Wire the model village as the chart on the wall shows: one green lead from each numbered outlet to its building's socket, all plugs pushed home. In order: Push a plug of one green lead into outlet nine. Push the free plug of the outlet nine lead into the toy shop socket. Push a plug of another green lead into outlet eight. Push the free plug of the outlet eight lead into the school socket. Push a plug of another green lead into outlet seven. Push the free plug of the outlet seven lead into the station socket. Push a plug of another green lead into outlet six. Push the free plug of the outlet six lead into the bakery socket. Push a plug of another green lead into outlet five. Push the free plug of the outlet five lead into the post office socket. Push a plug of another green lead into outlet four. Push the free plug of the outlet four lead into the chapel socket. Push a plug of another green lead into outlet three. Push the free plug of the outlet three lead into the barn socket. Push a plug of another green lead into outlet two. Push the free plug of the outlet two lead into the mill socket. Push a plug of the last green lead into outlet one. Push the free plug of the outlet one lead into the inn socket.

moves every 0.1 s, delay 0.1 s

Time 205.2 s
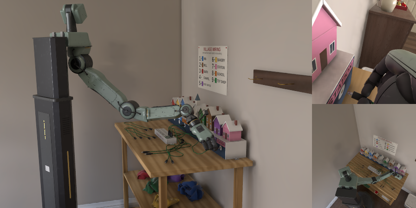C510 R575641705538592508522500402000t523542628i525566631m508554575r486552567e459591753

R505499502499499503500
R504500501
R504500501
R504499501
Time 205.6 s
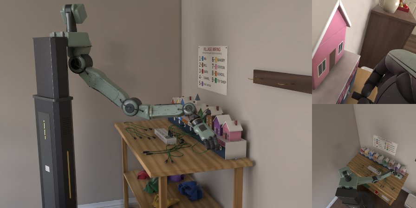C510 R577642705536593508523499403000t523542628i525566631m508554575r486552567e462588753

R504499502
Rt502510495i502491494
R503499501t502512494i502489493
Rt502514493i503487492
